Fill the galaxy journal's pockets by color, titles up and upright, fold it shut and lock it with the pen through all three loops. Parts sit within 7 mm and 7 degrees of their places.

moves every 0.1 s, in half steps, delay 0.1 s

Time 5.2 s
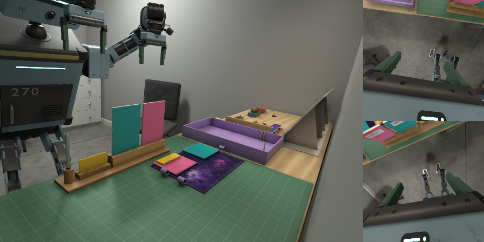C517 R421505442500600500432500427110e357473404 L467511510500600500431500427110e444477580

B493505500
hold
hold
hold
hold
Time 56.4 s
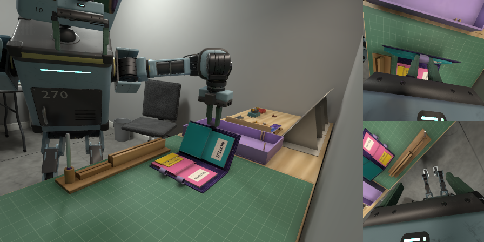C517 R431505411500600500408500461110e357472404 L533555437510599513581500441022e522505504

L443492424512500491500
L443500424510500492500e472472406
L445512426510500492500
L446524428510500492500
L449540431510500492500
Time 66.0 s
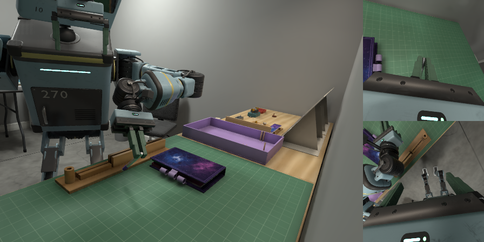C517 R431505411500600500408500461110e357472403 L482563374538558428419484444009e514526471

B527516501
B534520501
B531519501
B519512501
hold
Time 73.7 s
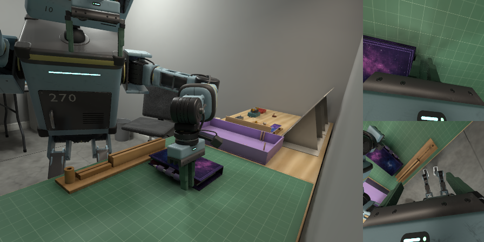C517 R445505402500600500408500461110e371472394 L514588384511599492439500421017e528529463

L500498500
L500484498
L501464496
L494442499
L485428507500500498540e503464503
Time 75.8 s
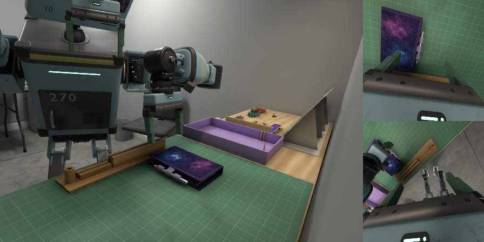C517 R445505402500600500408500461110e371472394 L496558398516598488439500421110e530517468

done
